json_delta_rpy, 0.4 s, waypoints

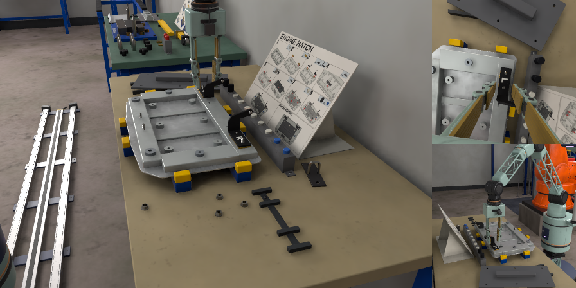R 791 390 114, 0 0 -100, 100 0 0, 50. Camera 468 -841 558, 24 84 -48, 96 -28 0

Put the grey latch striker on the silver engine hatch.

{"arm": {"position": {"x": 8.5, "y": -27.6, "z": 95.9}, "rotation": {"roll": -0.2, "pitch": 0.2, "yaw": -1.0}}}
